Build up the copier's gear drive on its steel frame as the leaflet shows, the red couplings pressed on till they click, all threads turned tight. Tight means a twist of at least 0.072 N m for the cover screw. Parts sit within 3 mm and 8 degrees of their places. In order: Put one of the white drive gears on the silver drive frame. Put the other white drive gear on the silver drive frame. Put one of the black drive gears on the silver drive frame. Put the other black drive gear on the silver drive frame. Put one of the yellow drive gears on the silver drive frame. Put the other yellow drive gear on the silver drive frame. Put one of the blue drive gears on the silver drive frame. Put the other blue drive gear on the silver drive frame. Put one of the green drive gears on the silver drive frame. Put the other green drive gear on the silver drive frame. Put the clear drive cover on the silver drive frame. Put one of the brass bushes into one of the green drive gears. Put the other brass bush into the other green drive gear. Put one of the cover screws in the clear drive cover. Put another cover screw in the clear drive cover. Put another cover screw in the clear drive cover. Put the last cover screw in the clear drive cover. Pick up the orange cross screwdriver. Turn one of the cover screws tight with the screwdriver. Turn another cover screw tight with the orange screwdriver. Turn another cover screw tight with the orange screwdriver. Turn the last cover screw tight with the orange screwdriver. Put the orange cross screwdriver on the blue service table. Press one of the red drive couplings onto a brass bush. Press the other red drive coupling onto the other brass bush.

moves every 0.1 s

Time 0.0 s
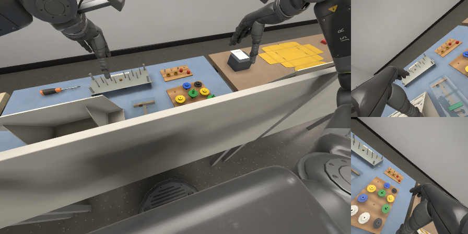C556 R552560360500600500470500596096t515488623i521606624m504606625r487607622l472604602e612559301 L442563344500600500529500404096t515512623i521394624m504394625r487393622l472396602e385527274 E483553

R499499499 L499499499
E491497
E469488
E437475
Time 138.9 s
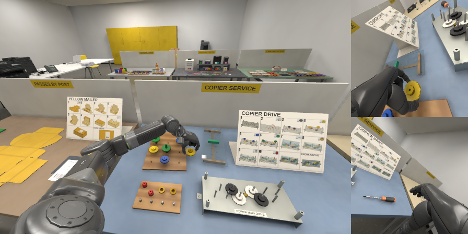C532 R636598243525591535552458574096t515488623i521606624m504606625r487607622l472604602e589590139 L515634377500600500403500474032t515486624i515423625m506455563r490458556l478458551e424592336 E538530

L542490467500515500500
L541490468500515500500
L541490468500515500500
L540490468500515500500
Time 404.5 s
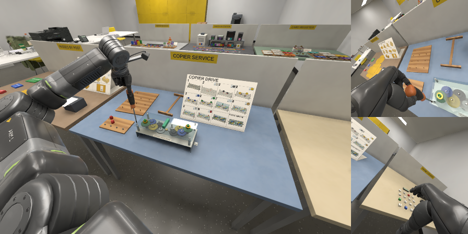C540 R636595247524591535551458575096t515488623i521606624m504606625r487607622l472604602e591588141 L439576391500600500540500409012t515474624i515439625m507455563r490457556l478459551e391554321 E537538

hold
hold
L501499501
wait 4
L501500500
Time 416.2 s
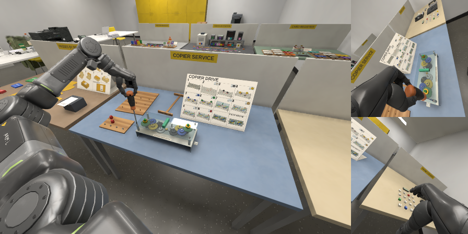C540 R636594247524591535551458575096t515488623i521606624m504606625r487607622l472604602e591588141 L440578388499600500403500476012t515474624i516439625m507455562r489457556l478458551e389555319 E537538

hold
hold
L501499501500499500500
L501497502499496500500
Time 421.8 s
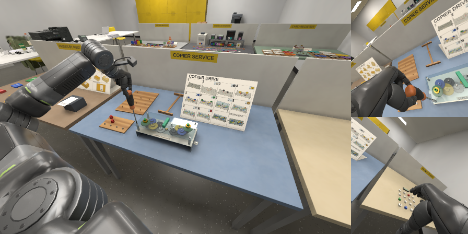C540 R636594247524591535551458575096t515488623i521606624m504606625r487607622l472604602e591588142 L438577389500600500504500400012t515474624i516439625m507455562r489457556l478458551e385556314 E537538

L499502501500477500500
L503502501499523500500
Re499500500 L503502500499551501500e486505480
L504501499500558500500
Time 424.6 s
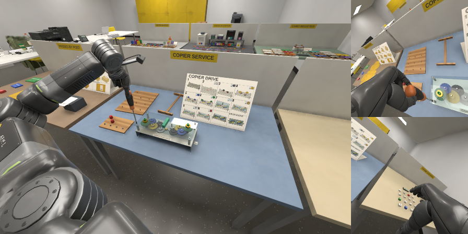C540 R636594247524591535551458575096t515488623i521606624m504606625r487607622l472604602e590588141 L437577389501600500527500404012t515474624i516439625m507455562r489457556l478458551e387555317 E537538

L503502501499542500500
Re499500500 L503501500499556500500e487505482
L504501499500558500500
L505501500500559500500
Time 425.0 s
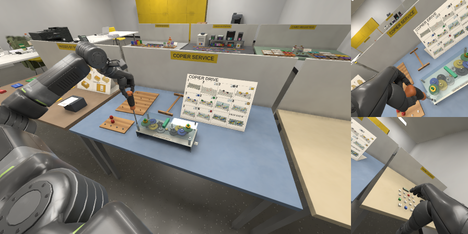C540 R636594247524590535551457575096t515488623i521606624m504606625r487607622l472604602e591589142 L439578389500600500453499412012t515474624i516439625m507455562r489457556l478458551e384557311 E537538

L505501499500559500500
L505501498500560499500
L504501497500557499500
L503499498500538499500
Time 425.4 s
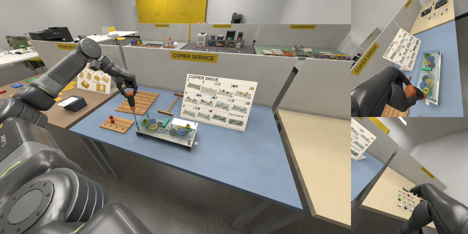C540 R636595247524591535551458575096t515488623i521606624m504606625r487607622l472604602e591588142 L440578388499600500405499470012t515474624i516439625m507455562r489457556l478458551e388556317 E537538

L502497500500513499500
L500497501500495499500
L500497501500486499500
L500499501500476500500
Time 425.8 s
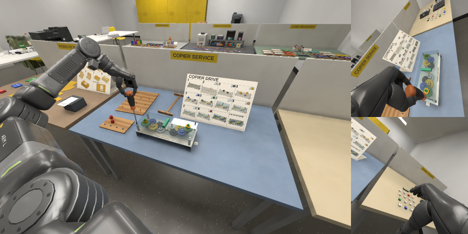C540 R636594247524591535551458575096t515488623i521606624m504606625r487607622l472604602e591588142 L440577388500600500407500462012t515474624i516439625m507455562r489457556l478458551e388556317 E537538

L500499503500466500500
L499500503500456501500
L498500503500448500500e491504488
Re501497499 L498501503500444500500
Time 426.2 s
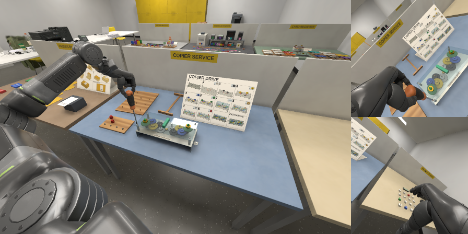C540 R636594247524591535551457575096t515488623i521606624m504606625r487607622l472604602e591588142 L439577389500600500448499414012t515474624i516439625m507455562r489457556l478458551e383556311 E537538

L497501503500442500500
L497501502500441500500
L497502501500439500500
L498502501500464500500
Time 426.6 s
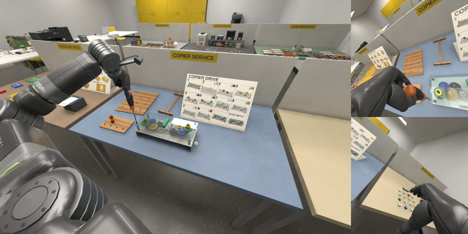C540 R636594247524591535551458575096t515488623i521606624m504606625r487607622l472604602e591587142 L437577390501600500526500403012t515474624i516439625m507455562r489457556l478458551e386556315 E537538

L502502501499510501500
L503502501499545501500
L503501500500557500500e487505483
L504501499500559499500
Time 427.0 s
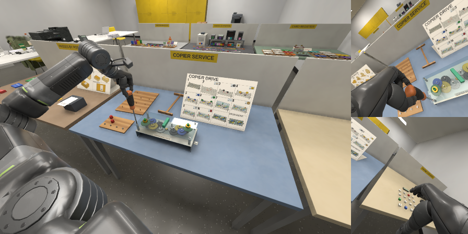C540 R636594247524591535551458575096t515488623i521606624m504606625r487607622l472604602e591587142 L438577389500600500470499405012t515474624i516439625m507455562r489457556l478458551e384556312 E537538

L505501499500558499500
L506501499500558500500
L505501498500559500500
L504501497500555499500
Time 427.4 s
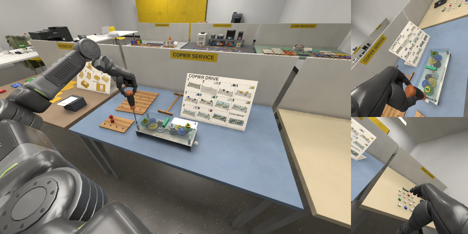C540 R636594247524591535551458575096t515488623i521606624m504606625r487607622l472604602e591587141 L440577388499600500410499456012t515474624i516439625m507455562r489457556l478458551e386556315 E537538

L503499498500536499500
L502497500500512499500
L500497501500494500500
L500497501500485500500
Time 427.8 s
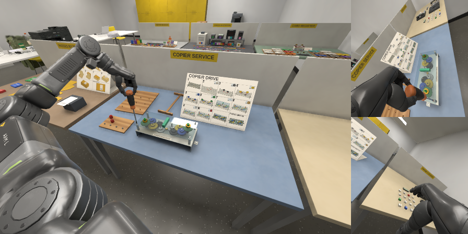C540 R636594247524591535551458575096t515488623i521606624m504606625r487607622l472604602e591587141 L440577388499600500405499468012t515474624i516439625m507455562r489457556l478458551e389555318 E537538

L500499502500475500500
L500499503500465500500
L498500503500454500500
Re499500500 L498500503500447500500e491504487
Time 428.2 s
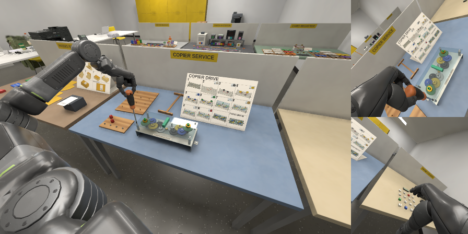C540 R636594247524591535551458575096t515488623i521606624m504606625r487607622l472604602e591587141 L439577389499600500435499424012t515474624i516439625m507455562r489457556l478458551e384556312 E537538

L498500502500444500500
L498501502500443499500
L497502502500441500500
L497502501500440500500
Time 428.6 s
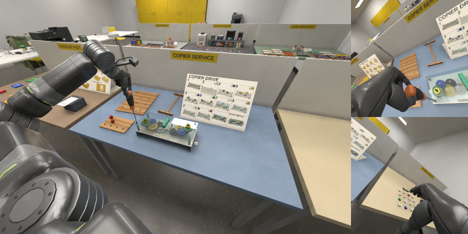C540 R636594247524591535551457575096t515488623i521606624m504606625r487607622l472604602e591588142 L438577389500600500510500400012t515474624i516439625m507455562r489457556l478458551e385556313 E537538

L499502501500469500500
L502502502499514501500
L503502501499547501500
L503501500499558500500
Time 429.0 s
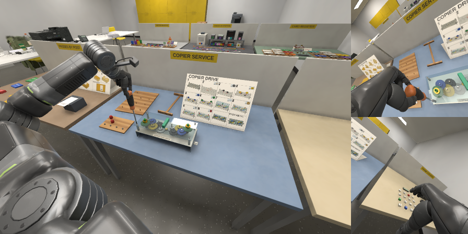C540 R636594247524591535551458575096t515488623i521606624m504606625r487607622l472604602e591588142 L438578389500600500488500401012t515474624i516439625m507455562r489457556l478458551e385556313 E537538

L503501499500559499500e493504490
L505501499500558499500
L505501499500559500500
L505501498500559500500
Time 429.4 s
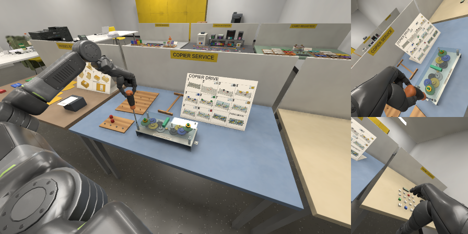C540 R636594247524591535551458575096t515488623i521606624m504606625r487607622l472604602e591588142 L439577388499600500420499440012t515474624i516439625m507455562r489457556l478458551e384556313 E537538

L503501498500555499500
L502501498500535498500
L502501500500514499500
L501500500
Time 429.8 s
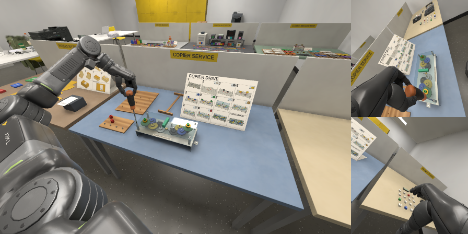C540 R636594247524591535551458575096t515488623i521606624m504606625r487607622l472604602e591588141 L440577388499600500403500477012t515474624i516439625m507455562r489457556l478458551e389555319 E537538

hold
hold
L501500501499499500500
L501498501500497500500
L501497501500493500500
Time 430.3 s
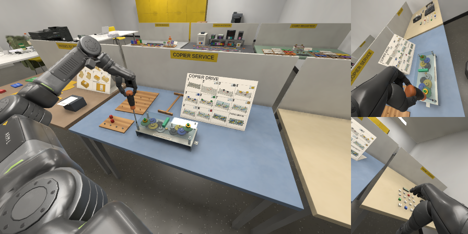C540 R636594247524591535551458575096t515488623i521606624m504606625r487607622l472604602e591588141 L440577388499600500403499476012t515474624i516439625m507455562r489457556l478458551e389555319 E537538

L501497501500487499500
L500498502500478500500
L499499503500469500500
L499500503500459500500
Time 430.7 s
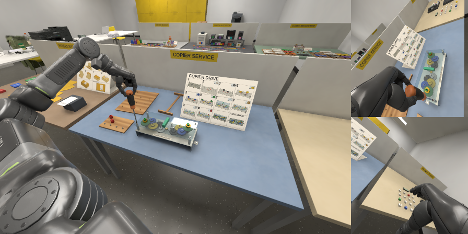C540 R636594247524591535551458575096t515488623i521606624m504606625r487607622l472604602e591588141 L440577388499600500414499449012t515474624i516439625m507455562r489457556l478458551e386555315 E537538

L498501503500450500500
L498500503500444500500
L497501502500442500500
L497501502500442500500
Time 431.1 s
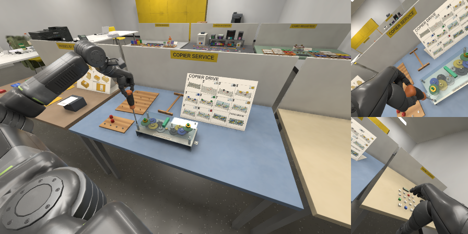C540 R636594247524591535551457575096t515488623i521606624m504606625r487607622l472604602e591588142 L438577389500600499471499404012t515474624i516439625m507455562r489457556l478458551e383555311 E537538

L497502501500440500500
L498502501500452500500t501491498i501507498
L501502501500495501500
L503502501499537501500e488501484
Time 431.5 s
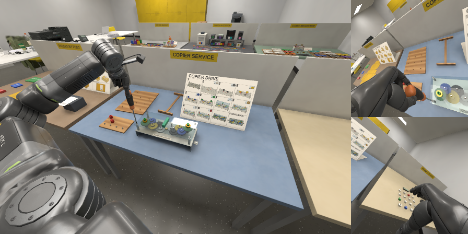C540 R636594247524591535551458575096t515488623i521606624m504606625r487607622l472604602e590588141 L437577389500600500523500403012t515474624i516439625m507455562r489457556l478458551e386555316 E537538

L503502500499556500500
L504501500499559499500
L504502500500557500500
L505502500500556500500
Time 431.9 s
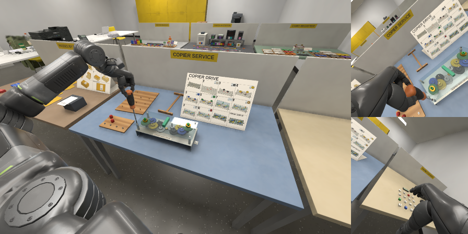C540 R636593247524590535551457575096t515488623i521606624m504606625r487607622l472604602e591587142 L439577389499600500448499415012t515474624i515439625m507455562r489457556l478458551e383555311 E537538

L505501498500557499500
L504501497500559499500
L503500498500544499500
L502498500
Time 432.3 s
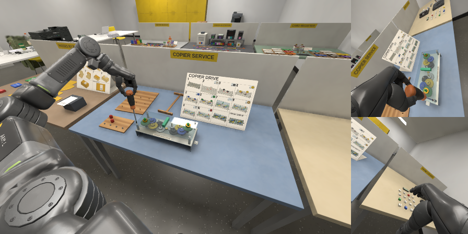C540 R636593247524591535551458575096t515488623i521606624m504606625r487607622l472604602e591587141 L440577388499600500404499471012t515474624i515439625m507455562r489457556l478458551e388555318 E537538

L501497500500500499500
L500497501500489499500
L500498501500479500500
L500499503500469500500
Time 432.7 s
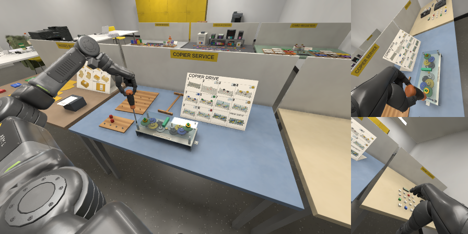C540 R636593246524591535551458575096t515488623i521606624m504606625r487607622l472604602e591588141 L440576388499600500408499460012t515474624i515439625m507455562r489457556l478458551e387555316 E537538

Re500500501 L499500503500458500500e488502483
L498500503500450500500
L498500503500444500500
L497501503500443500500
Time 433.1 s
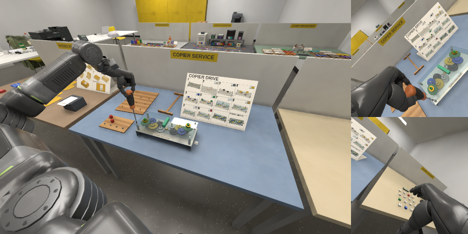C540 R636593247524591535551458575096t515488623i521606624m504606625r487607622l472604602e591588142 L439577389499600500452499412012t515474624i515439625m507455562r489457556l478458551e383555311 E537538

L497501502500441500500
L497502501500440500500
L498502501500452500500
L501502501499496500500
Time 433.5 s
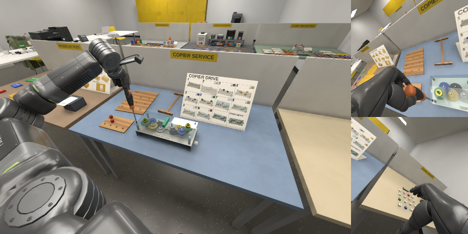C540 R636594247524591535551458575096t515488623i521606624m504606625r487607622l472604602e591588142 L437577389501600501527500404012t515474624i515439625m507455562r489457556l478458551e387555317 E537538

L503502501499537500500
L503502500499556500500e484502480
L504501499500558500500
L505501500500558500500
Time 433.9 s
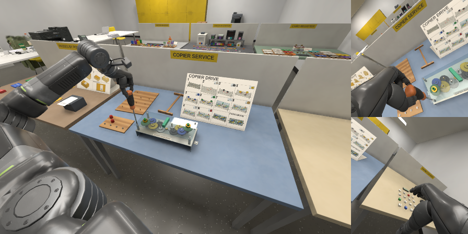C540 R636593247524590535551457575096t515488623i521606624m504606625r487607622l472604602e591588142 L439577389500600499466499406012t515474624i515439625m507455562r489457556l478458551e383556311 E537538

L505502500500557500500
L505501499500557499500
L503501497500558499500
L502500498500544499500
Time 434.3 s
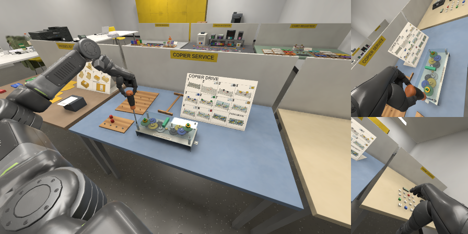C540 R636594247524591535551458575096t515488623i521606624m504606625r487607622l472604602e591588142 L440577388499600500409499458012t515474624i515439625m507455562r489457556l478458551e387555316 E537538

L502498499
L501497500500500499500
L501497501500489499500
L500498502500479500500
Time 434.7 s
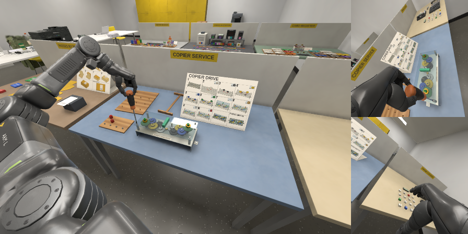C540 R636594247524591535551458575096t515488623i521606624m504606625r487607622l472604602e591588141 L440577388500600500405500468012t515474624i515439625m507455562r489457556l478458551e388555317 E537538

L500499503500469500500
L499499503500458500500
L498500503500450500500e489503486
L498501503500444500500
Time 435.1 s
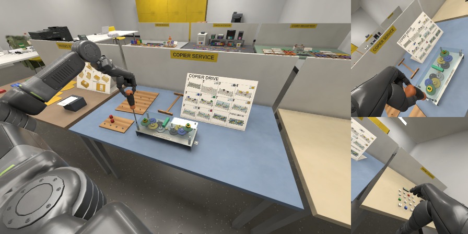C540 R636593247524591535551458575096t515488623i521606624m504606625r487607622l472604602e591588141 L439577389499600500436499423012t515474624i515439625m507455562r489457556l478458551e383555311 E537538

L497501502500443500500
L497501502500441500500
L497502502500440500500
L498502501500453500500
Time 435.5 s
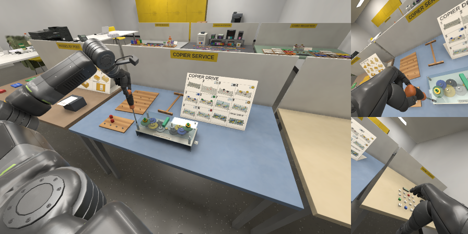C540 R636593247524591535551458575096t515488623i521606624m504606625r487607622l472604602e591588142 L437577389500600500512500401012t515474624i515439625m507455562r489457556l478458551e386555315 E537538

L501502501499495500500
L503502501499537501500
L503502500499556500500
L504501499500559500500
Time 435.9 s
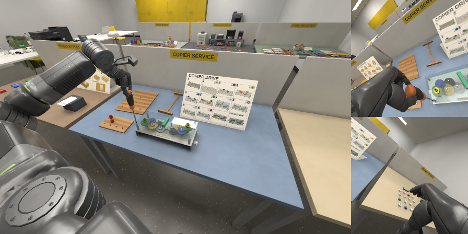C540 R636593247524591535551457575096t515488623i521606624m504606625r487607622l472604602e591588142 L438577389500600499485499401012t515474624i515439625m507455562r489457556l478458551e383555312 E537538

L504501500500557499500
L505502500500556499500
L505501499500557499500
L504501497500559499500
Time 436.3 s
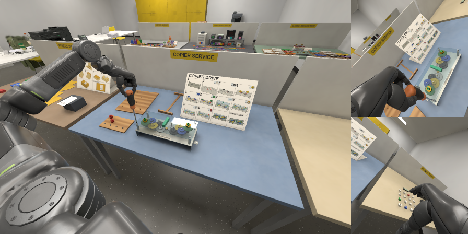C540 R636593247524591535551458575096t515488623i521606624m504606625r487607622l472604602e591588142 L440577388499600499420499440012t515474624i515439625m507455562r489457556l478458551e385555313 E537538

L503501498500546499500
L502501499500523499500
hold
hold
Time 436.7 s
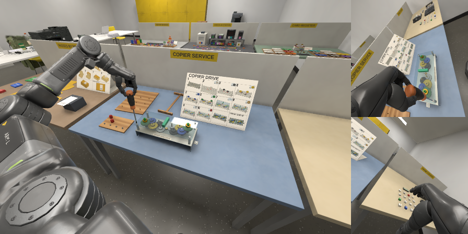C540 R636593246524591535551458575096t515488623i521606624m504606625r487607622l472604602e591588141 L440577387499600500403499477012t515474624i515439625m507455562r489457556l478458551e389555319 E537538

L501501501500501500500
hold
hold
L501499501500499499500
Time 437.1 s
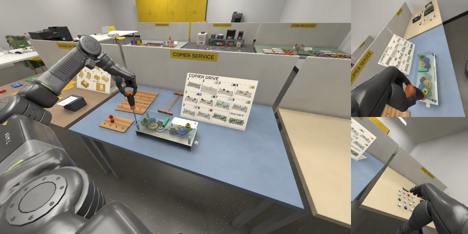C540 R636593247524591535551458575096t515488623i521606624m504606625r487607622l472604602e591588141 L440577387499600500403499477012t515474624i515439625m507455562r489457556l478458551e389555319 E537538

L500497501500496499500
L500497502500490499500
L500497502500484500500
L500499502500475500500
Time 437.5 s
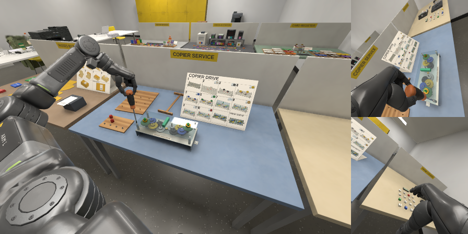C540 R636593246524591535551458575096t515488623i521606624m504606625r487607622l472604602e591588141 L440576388500600500406500465012t515474624i515439625m507455562r489457556l478458551e388555317 E537538

L500499503500466500500
L499499503500456500500
L498500503500449500500
L498501502500446500500
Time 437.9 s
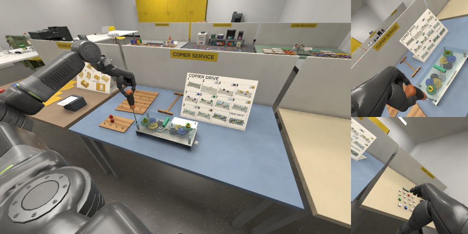C540 R636593247524591535551458575096t515488623i521606624m504606625r487607622l472604602e591588141 L439577389499600500441499419012t515474624i515439625m507455562r489457556l478458551e383554310 E537538

L498501502500443500500
L497501502500441500500
L496502502500439500500
L498502501500464500500
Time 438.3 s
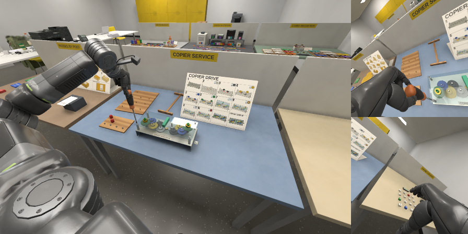C540 R636593247524591535551458575096t515488623i521606624m504606625r487607622l472604602e591588142 L437577389500600500519500402012t515474624i515439625m507455562r489457556l478458551e386554315 E537538

L502502501499510500500
L503501500499545501500e485498480
L503501500499556500500
L504501500500557499500t499492498i501509497
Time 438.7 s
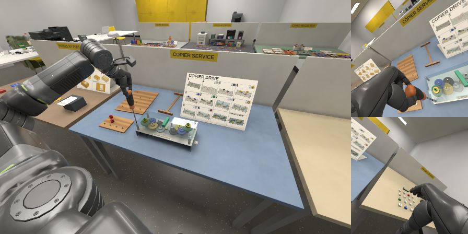C540 R636593247524591535551457575096t515488623i521606624m504606625r487607622l472604602e591588142 L438577389499600499480499402012t515474624i515439625m507455562r489457556l478458551e383554311 E537538

L505501500500556499500
L505501499500555500500
L505501498500557500500
L504500497500557499500
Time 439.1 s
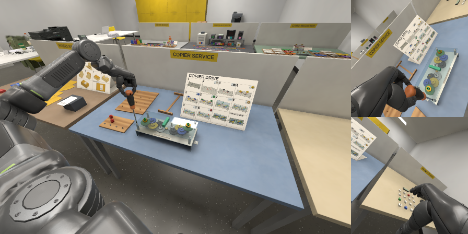C540 R636593247524591535551458575096t515488623i521606624m504606625r487607622l472604602e591588142 L439577388498600500417499444012t514475624i516439625m507455562r489457556l478458551e385554314 E537538

L503499498500539498500
L502497500500516499500t501490498i501507498
L501497501500497500500
L501497501500487500500
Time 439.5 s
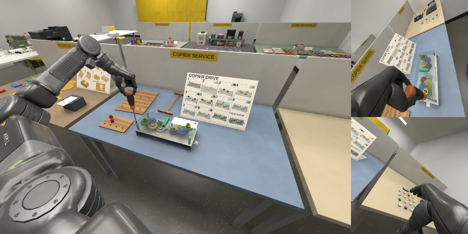C540 R636593246524591535551458575096t515488623i521606624m504606625r487607622l472604602e591588141 L440577387499600500404499473012t514474624i516439625m507455562r489457556l478458551e389555318 E537538

L500498501500476500500
L499499503500466500500
L498500503500457500500
L498500503500450500500e489500485
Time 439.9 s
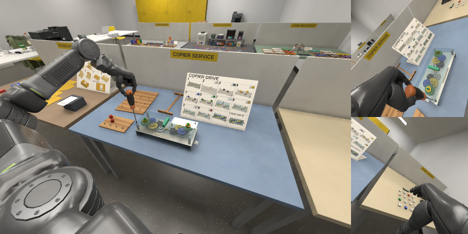C540 R636593246524591535551458575096t515488623i521606624m504606625r487607622l472604602e591588141 L439577388499600500425499434012t514474624i515439625m507455562r489457556l478458551e384554312 E537538

L498500503500447500500
L498500503500445499500t502491499i501508498
L497501502500443500500
L497502501500442500500
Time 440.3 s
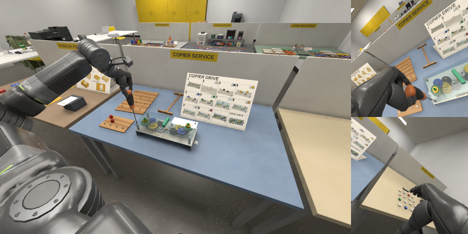C540 R636593247524591535551458575096t515488623i521606624m504606625r487607622l472604602e591588142 L438577389500600500492500400012t515474624i515439625m507455562r489457556l478458551e384554312 E537538

L498502501500454500500
L501502501500496500500
L503502501499536501500
L503502500499555501500
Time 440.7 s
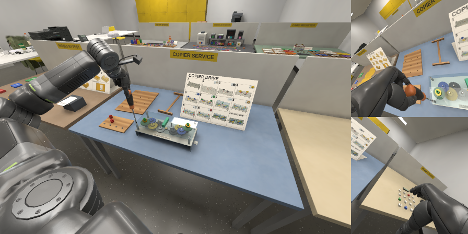C540 R636593247524591535551458575096t515488623i521606624m504606625r487607622l472604602e590588141 L437577389500600500506500400012t515473624i515438625m507455562r489457556l478458551e384554313 E537538

L504502499500557500500e491500487
L505501499500556499500
L505501500500555499500
L504501500500556499500
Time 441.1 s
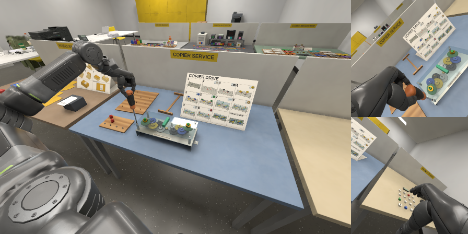C540 R636593247524591535551458575096t515488623i521606624m504606625r487607622l472604602e591588142 L439577389499600499434499425012t515473624i515438625m507455562r489457556l478458551e383554311 E537538

L504501498500558499500
L503500498500547499500
L502498499500523499500
L501497500500501499500
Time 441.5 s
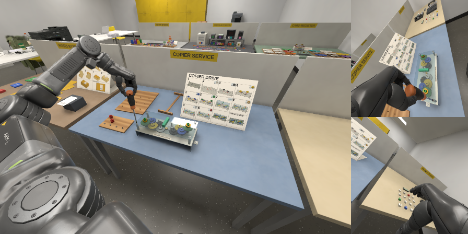C540 R636593246524591535551458575096t515488623i521606624m504606625r487607622l472604602e591588141 L440577387499600500403499475012t515473624i515438625m507455562r489457556l478458551e389555319 E537538

L500497501500489499500
L500498502500480500500
L500499503500470500500
L500500503500460500500
